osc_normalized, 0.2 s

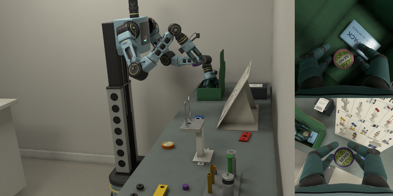R 505 -278 300, 53 21 -82, 37 -93 0, 19, tips 19 -20 129, 19 16 128, -19 33 131, -19 -33 131. L 540 71 27, 24 -29 -93, -77 -64 0, 63, tips 19 40 131, 19 -39 131, -19 -39 131, -19 39 131. Base. Camera 779 -2093 610, -30 92 -27, 95 29 -8

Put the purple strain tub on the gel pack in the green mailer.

[0.013, 0.234, -0.130, -0.015, 0.052, -0.046, 0.47, 0.000, -0.013, 0.006, 0.000, 0.019, 0.006, 0.000, 0.019, 0.006, 0.000, -0.019, 0.006, -0.016, 0.015, 0.156, 0.000, 0.000, 0.000, -0.14, 0.000, 0.000, 0.000, 0.000, 0.000, 0.000, 0.000, 0.000, 0.000, 0.000, 0.000, 0.000, 0.000, 0.000, 0.000]
